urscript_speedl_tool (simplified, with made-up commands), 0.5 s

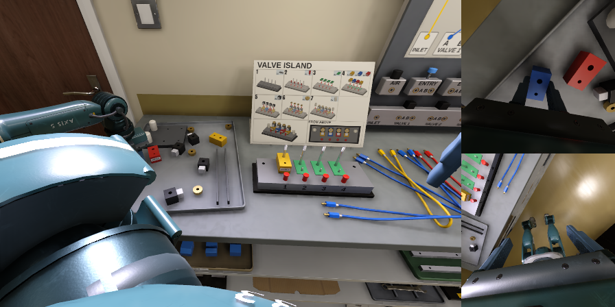R 264 149 101, 0 100 0, 70 0 -72, 110. L -296 427 442, 0 100 0, 80 0 61, 33. Base. Head 46 40. Camera 1355, 0 64 77, 100 0 0

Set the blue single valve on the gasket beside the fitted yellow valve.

right: speedl(in_tool([0.000, 0.000, 0.000, 0.00, 0.00, 0.00]), a=5)
right: rq_move(0)
left: speedl(in_tool([-0.044, 0.056, -0.114, 0.00, 0.00, 0.10]), a=5)
left: rq_move(255)
set_base([0.000, 0.000, 0.000])
set_head([0.00, 0.00])
